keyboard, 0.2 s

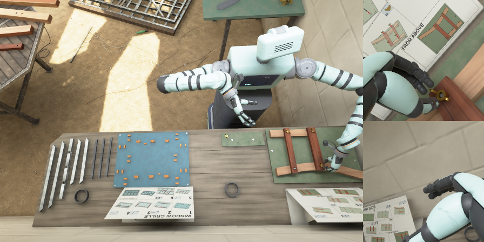R 270 800 334, 91 35 -22, -24 1 -97, 81, tips 13 -10 103, 18 89 104, 3 90 105. L 753 1179 172, 0 100 6, 6 -6 100, 14, tips 12 -26 104, 20 -53 105, 5 -52 105. Base. Camera 2136, -5 93 36, 100 5 0

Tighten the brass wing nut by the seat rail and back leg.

L> w2 k1 q25
